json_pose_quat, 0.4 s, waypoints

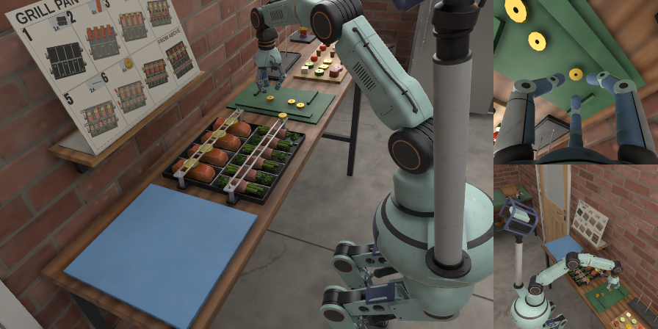R 478 -358 68, 0 0 -100, 99 11 0, 40, tips 0 -28 147, 24 13 146, -24 14 146. Base. Camera 48 810 692, 34 -71 -62, -93 -36 -10
{"arm": {"position": [0.478, -0.358, 0.068], "rotation": [0.001, 0.667, 0.745, -0.001], "gripper": 0.040, "thumb": [0.000, -0.028, 0.147], "index": [0.024, 0.013, 0.146], "middle": [-0.024, 0.014, 0.146]}, "base": [0.000, 0.000, 0.000]}

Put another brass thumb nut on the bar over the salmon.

{"arm": {"position": [0.478, -0.357, 0.024], "rotation": [0.000, 0.667, 0.745, 0.000], "index": [0.025, 0.014, 0.147], "middle": [-0.024, 0.015, 0.146]}}
